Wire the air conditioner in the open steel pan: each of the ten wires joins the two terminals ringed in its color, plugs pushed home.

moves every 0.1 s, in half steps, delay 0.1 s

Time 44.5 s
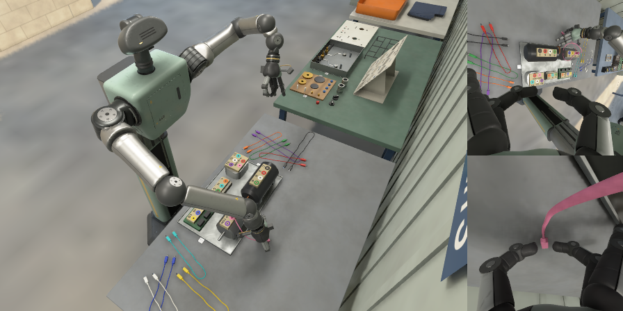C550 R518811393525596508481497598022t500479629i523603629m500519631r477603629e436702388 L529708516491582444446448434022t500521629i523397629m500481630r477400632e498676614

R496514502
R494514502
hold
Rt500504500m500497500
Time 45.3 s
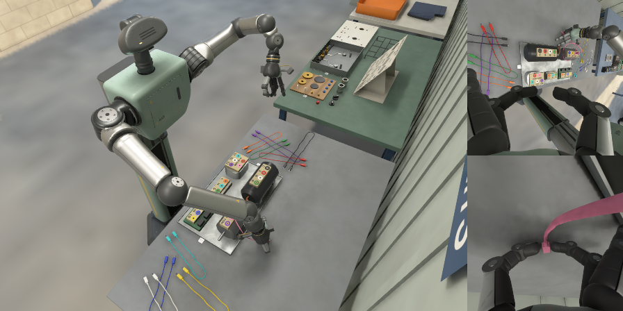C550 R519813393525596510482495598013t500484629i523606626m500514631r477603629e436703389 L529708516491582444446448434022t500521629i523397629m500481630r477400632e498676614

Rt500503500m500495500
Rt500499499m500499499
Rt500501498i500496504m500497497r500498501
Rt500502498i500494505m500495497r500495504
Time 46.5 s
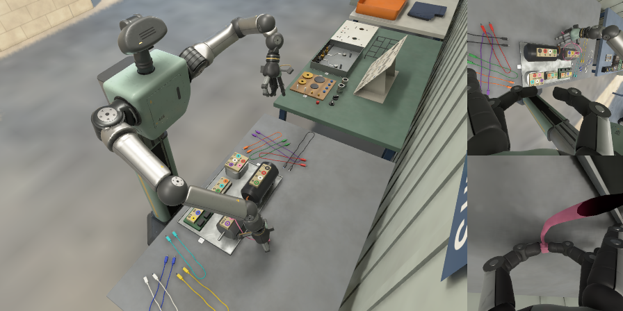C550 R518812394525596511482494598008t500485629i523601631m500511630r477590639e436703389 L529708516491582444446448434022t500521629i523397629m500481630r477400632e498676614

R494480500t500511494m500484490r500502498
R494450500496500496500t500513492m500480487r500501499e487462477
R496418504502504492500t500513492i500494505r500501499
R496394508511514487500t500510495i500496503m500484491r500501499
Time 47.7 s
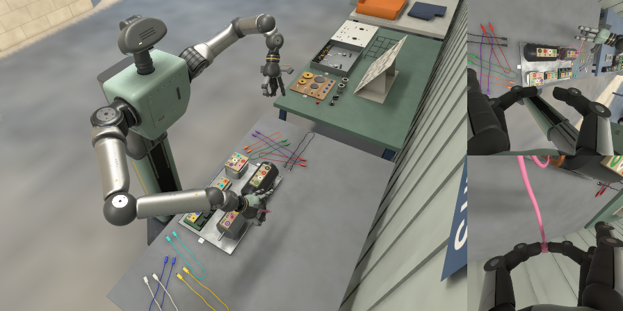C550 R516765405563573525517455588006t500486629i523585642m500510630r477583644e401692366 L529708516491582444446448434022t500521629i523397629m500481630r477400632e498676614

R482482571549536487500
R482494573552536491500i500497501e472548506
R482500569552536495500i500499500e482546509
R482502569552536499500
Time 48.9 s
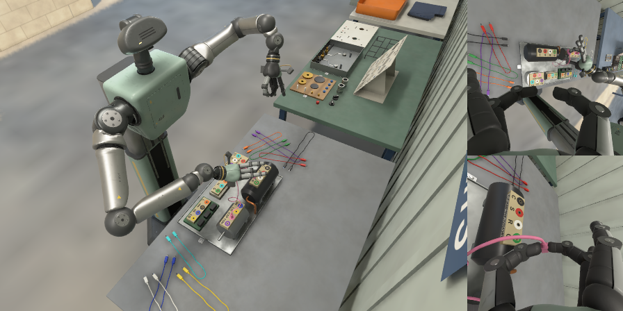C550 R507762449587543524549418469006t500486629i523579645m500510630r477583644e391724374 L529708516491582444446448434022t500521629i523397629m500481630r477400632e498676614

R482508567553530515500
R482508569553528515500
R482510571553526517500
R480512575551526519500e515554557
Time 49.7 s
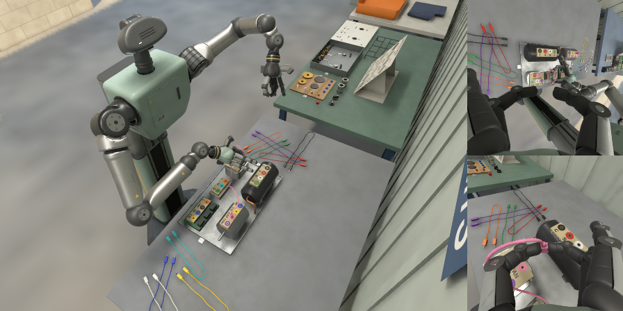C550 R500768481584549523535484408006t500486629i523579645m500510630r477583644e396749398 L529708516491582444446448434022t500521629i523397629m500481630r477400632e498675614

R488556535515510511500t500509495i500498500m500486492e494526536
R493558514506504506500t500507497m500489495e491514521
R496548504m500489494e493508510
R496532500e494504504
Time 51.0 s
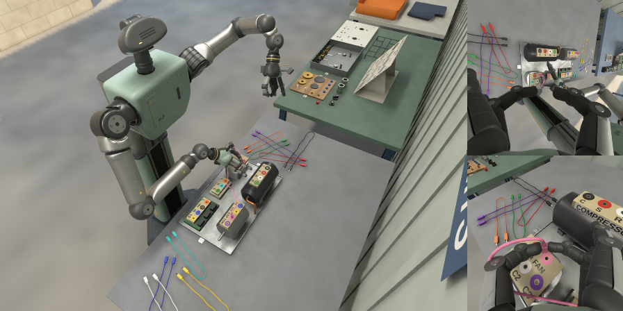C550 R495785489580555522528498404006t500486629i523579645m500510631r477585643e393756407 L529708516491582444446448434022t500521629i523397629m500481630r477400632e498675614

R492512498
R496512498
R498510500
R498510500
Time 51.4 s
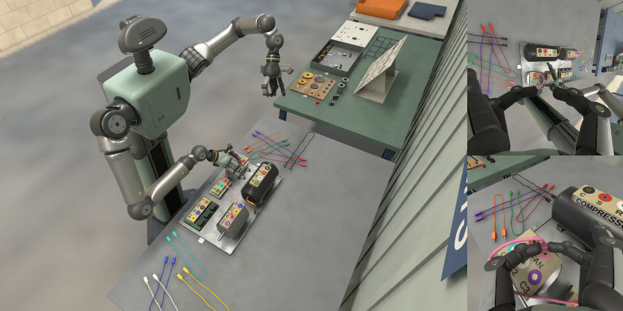C550 R494787489580556522528498404006t500486629i523577645m500510631r477589640e392756407 L529708516491582444446448434022t500521629i523397629m500481630r477400632e498675614

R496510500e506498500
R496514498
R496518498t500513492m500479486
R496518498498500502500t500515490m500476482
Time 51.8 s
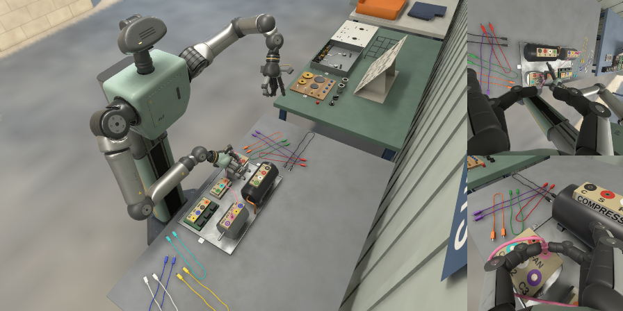C550 R494789489580555522528498404006t500487629i523577645m500510631r477589640e392756406 L529708516491582444446448434022t500521629i523397629m500481630r477400632e498675614

R498512498t500518488m500473479
Rt500519487m500470476
Rt500521484m500468472
Rt500522483m500467470
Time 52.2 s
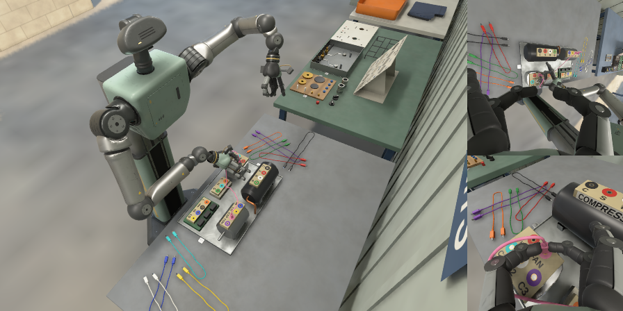C550 R494789489580556522528498404006t500487628i523577645m500511631r477589640e392756407 L529708516491582444446448434022t500521629i523397629m500481630r477400632e498675614

R498514498
R498518498
R496522496
R496524496
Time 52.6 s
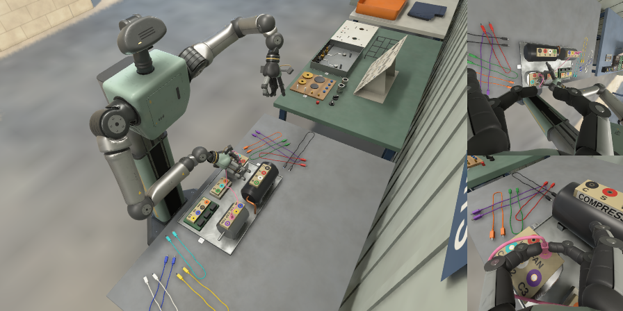C550 R494790489580555522528498404006t500487628i523577645m500511630r477589640e392756407 L529708516491582444446448434022t500521629i523397629m500481630r477400632e498675614

hold
hold
R498520498
R498522496
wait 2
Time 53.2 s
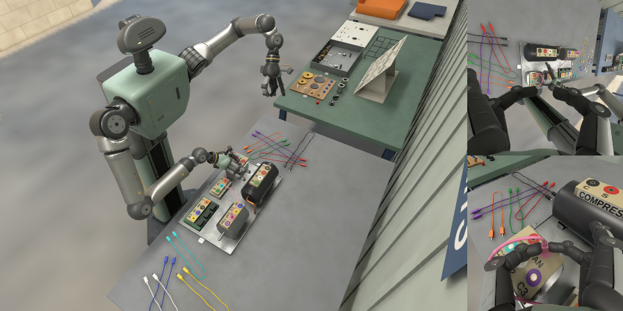C550 R494791489580555522528498404006t500487628i523577645m500511630r477589640e392756407 L529708516491582444446448434022t500521629i523397629m500481630r477400632e498675614

R498510496
R498500496t500522484m500467471
R498498498t500516489i500507497m500474480r500503497
Rt500505496i500514492m500490493r500508494
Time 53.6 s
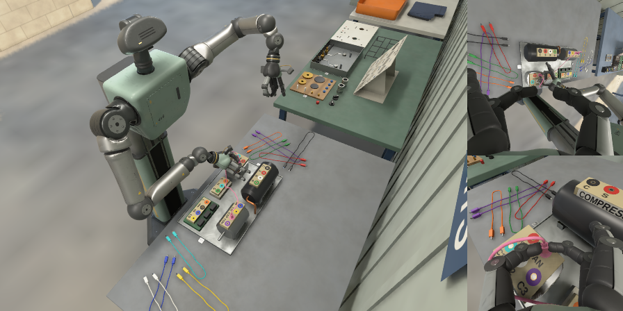C550 R494790489580556522528497404006t500487628i523579645m500511631r477589640e392756407 L530708516491582444446448434022t500521629i523397629m500481630r477400632e498675614

Rt500496500i500521487m500504499
Rt500495501m500506500r500514488
Rt500495501i500511492m500507501r500511491
Ri500506495
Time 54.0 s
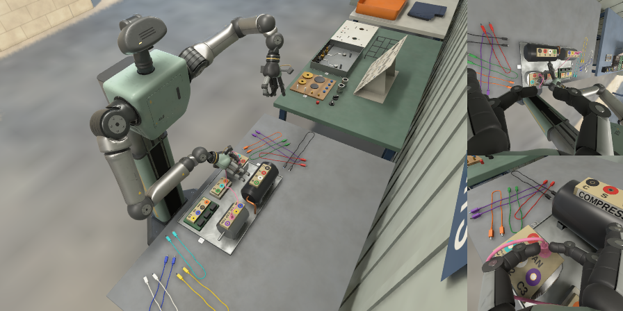C550 R494790489580556522528497404015t500483629i523599632m500515630r477598633e392756407 L529708516491582444446448434022t500521629i523397629m500481630r477400632e498675614

Rt500499500m500501500r500504496
R496496498r500502498
R496478498m500499500
R498460500i500501499e512494493
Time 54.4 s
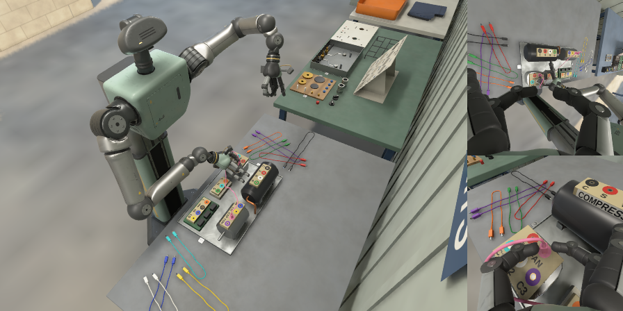C550 R494790488580556522528497404017t500482629i523602630m500517631r477602630e392756407 L529708516491582444446448434022t500521629i523397629m500481630r477400632e498675614

R498468500
hold
hold
Rt500502500m500498500
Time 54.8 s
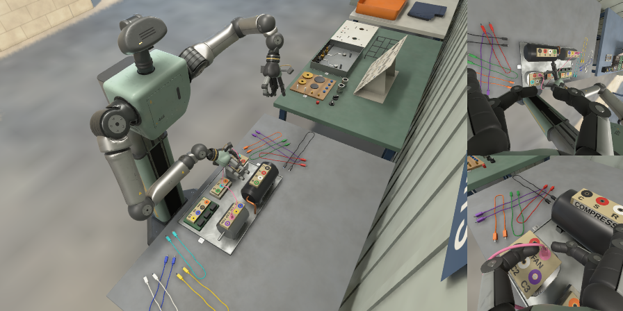C550 R494785488580556522528497404017t500482629i523602629m500516631r477602629e393755406 L529708516491582444446448434022t500521629i523397629m500481630r477400632e498676614

Rt500505500m500495500
Rm500495500
Rt500504500m500495500
Rt500504500m500495500
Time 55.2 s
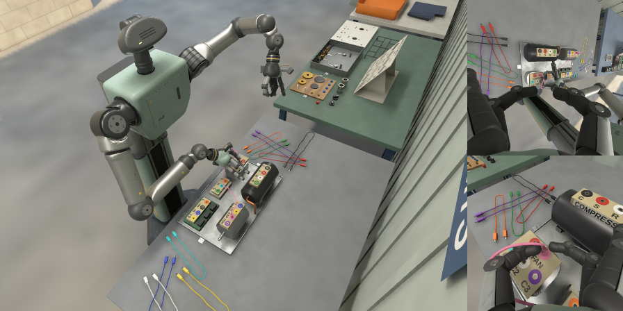C550 R494785488580556522528497404009t500486629i523603629m500512631r477602629e393755406 L529708516491582444446448434022t500521629i523397629m500481630r477400632e498675614

Rm500495500
Rt500504500m500495500
Rt500504500m500495500
Rt500504500m500495500
R498504500t500505499m500494499
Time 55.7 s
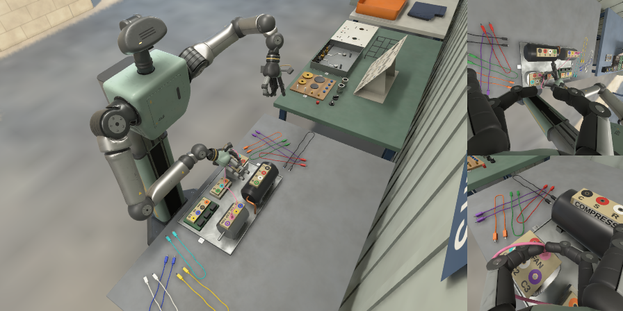C550 R494785488580556522528497404000t500489630i523603629m500507631r477602629e393755406 L529708516491582444446448434022t500521629i523397629m500481630r477400632e498675614

R498510500t500504497i500499501m500493495
R498514500t500513490i500496504m500480484r500495504
R496518498t500520484i500494505m500470473r500494505
R496522498t500522482i500494505m500468469r500494505
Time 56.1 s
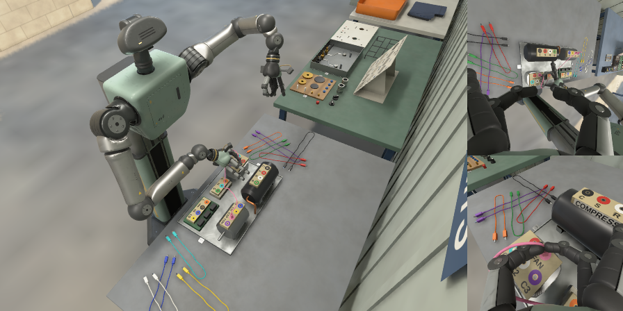C550 R494786489580556522528498404000t500491629i523602630m500505630r477602630e393756406 L529708516491582444446448434022t500521629i523397629m500481630r477400632e498675614

R496526498i500494505m500469471r500494505
R496528498t500520484i500494505m500469472r500494505
R496530498t500519485i500493505m500470473r500493505
Rr500493504
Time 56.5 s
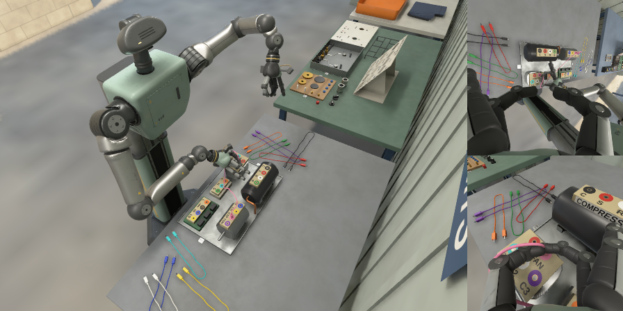C550 R495787489581555522528498404000t500493627i523595636m500504628r477594636e392756407 L529708516491582444446448434022t500521629i523397629m500481630r477400632e498675614

R494528496t500519486r500496503
Ri500496503r500495503
Ri500495503r500494503
R494526496i500496502r500498501
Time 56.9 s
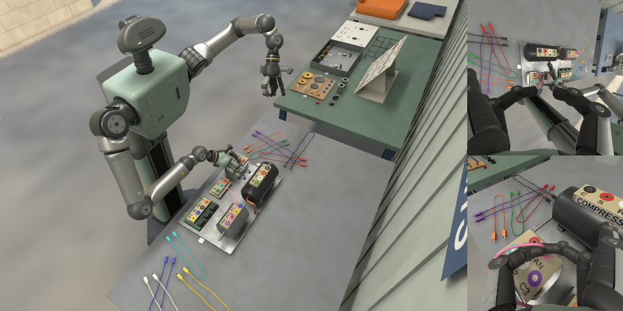C550 R495788489581555523528498404000t500493626i523589640m500504628r477588640e392756407 L529708516491582444446448434022t500521629i523397629m500481630r477400632e498675614

R494514496i500499500r500498501
R494504496i500501499m500470474r500498501e504498498
R496504496t500512491i500505497m500478483r500502499e506496498
Rt500499498i500512492m500497496r500511493
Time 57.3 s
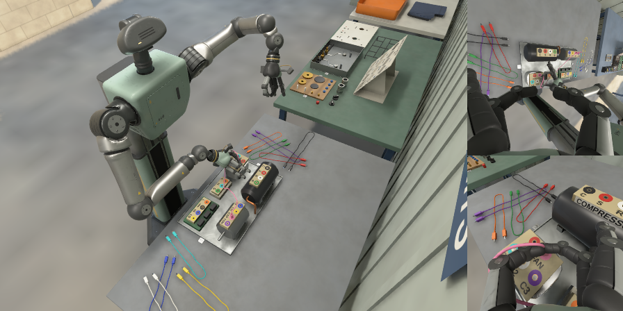C550 R494787489580556522528498404000t500493627i523586642m500504628r477584643e392756407 L529708516491582444446448434022t500521629i523397629m500481630r477400632e498675614

Rt500489502i500515489m500512501r500513491
Rt500488503i500511492m500515503r500512492
Rt500488503i500507494m500515503r500510492
Rt500491502m500508502r500508494
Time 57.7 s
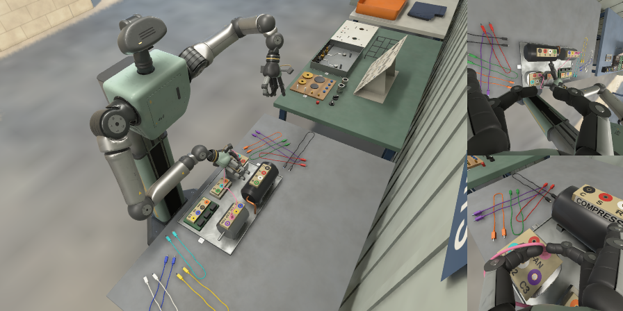C550 R494787488580556522528498404012t500485627i523600632m500514630r477596634e392756406 L529708516491582444446448434022t500521629i523397629m500481630r477400632e498675614

Rt500495501i500502498m500502500
R496494502t500499500m500499500
R494478500m500499500
R488460497
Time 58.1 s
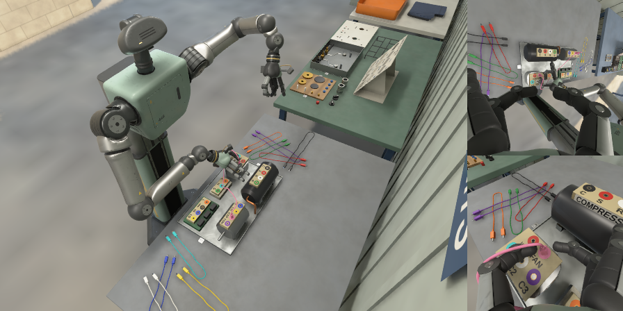C550 R494788488580556522528497404023t500479629i523602629m500519631r477602630e392756406 L529708516491582444446448434022t500521629i523397629m500481630r477400632e498675614

R471448492
R453446489r500502498e487490481
R439440487e483490477
R431434486500498496500e477490477
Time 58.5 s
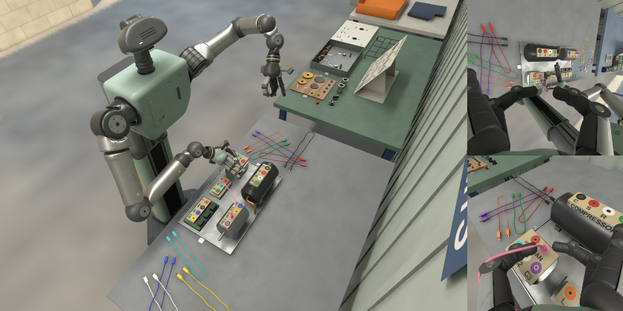C550 R489779487580557521528497404023t500478630i523602629m500518631r477601631e390754403 L530708516491582444446448434022t500521629i523397629m500481630r477400632e498675614

R429434480489484489500t500502498e463472454
R438448471479468479500e453444423
R450460459470458472500e448414399
R457474448466454470500
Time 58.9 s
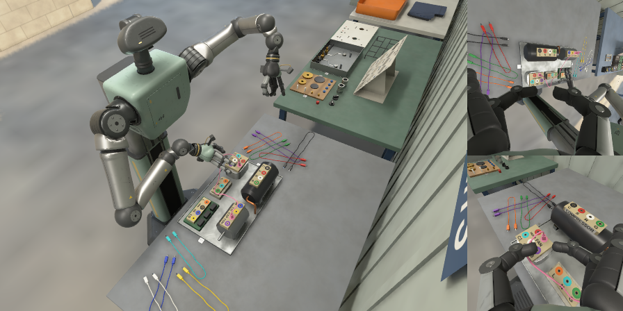C550 R476766482581551527538487409021t500479629i523602629m500518631r477601631e383748393 L529708516491582443446448434022t500521629i523397629m500481630r477400632e498675614

R465484442462454470500
R468492440460454470500
R471496442458454470500
R475498441456454470500
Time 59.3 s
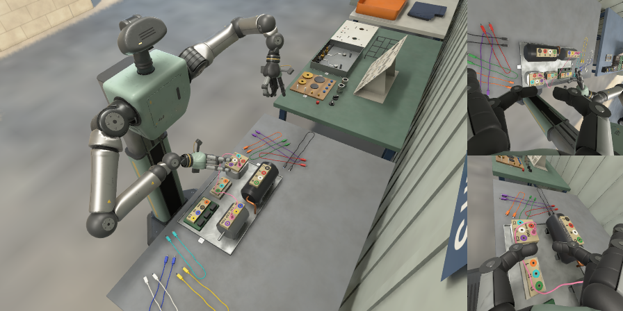C550 R468761471580543541559455433021t500480629i523602629m500518631r477601631e370726374 L529708516491582444446448434022t500521629i523397629m500481630r477400632e498676614

R477500443456456472500
R479500443458456472500
R481500445460456472500
R481498445460456472500
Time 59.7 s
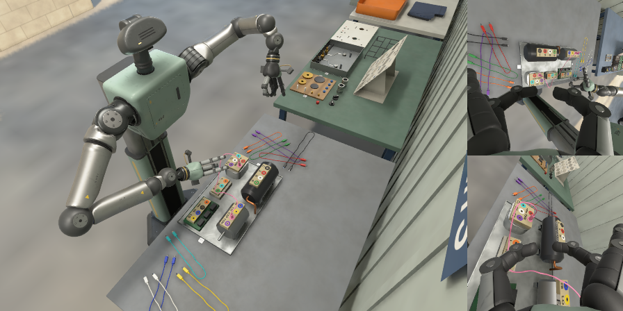C550 R463761457572542555560423479021t500480629i523602629m500518631r477601631e357706368 L529708516491582444446448434022t500521629i523397629m500481630r477400632e498676614

R481498445460454472500
R479500447460454470500
R479500449462454470500
R481500453464456472500
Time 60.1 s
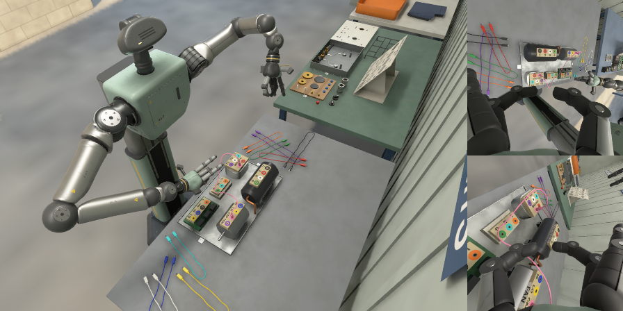C550 R459762447562544564545412516021t500480629i523602629m500518631r477601631e353699367 L529708516491582444446448434022t500521629i523397629m500481630r477400632e498676614

R488498471477472483500
hold
hold
hold
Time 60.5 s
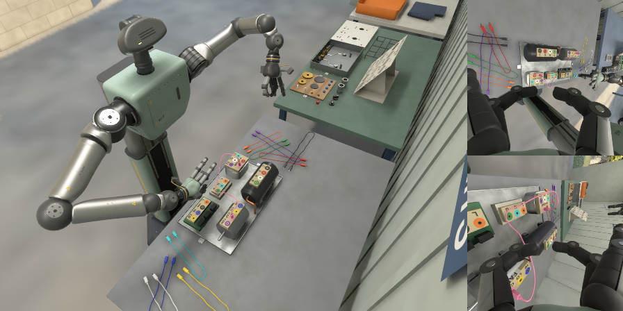C550 R457762440554548569527412539021t500480629i523602629m500518631r477601631e352696367 L529708516491582444446448434022t500521629i523397629m500481630r477400632e498676614

hold
hold
R500502502
hold
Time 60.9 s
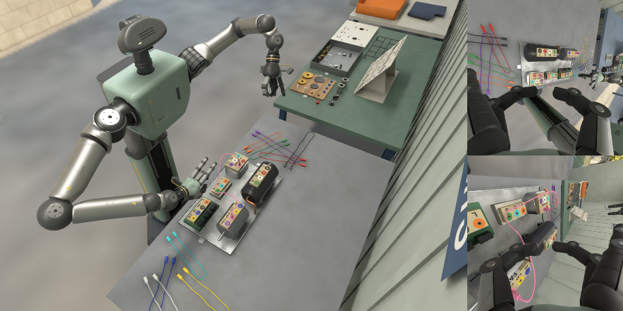C550 R457762441554548569528412539021t500480629i523602629m500518631r477601631e352696367 L529708516491582444446448434022t500521629i523397629m500481630r477400632e498676614

hold
hold
R489498479485480485500
R481498455472462472500e502478496
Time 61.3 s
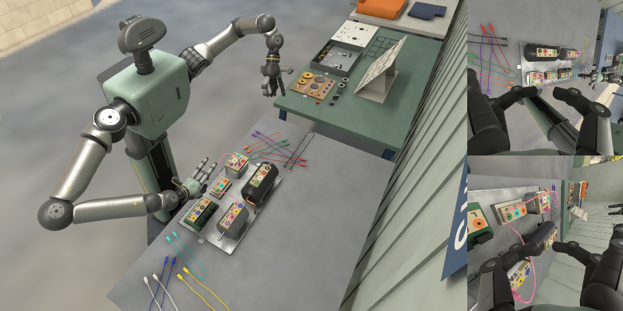C550 R457762440553548570526412541021t500480629i523602629m500518631r477601631e352696367 L529708516491582444446448434022t500521629i523397629m500481630r477400632e498676614

R479500445468454468500
R479500443466452466500
R479500443468454464500
R477500441470454464500
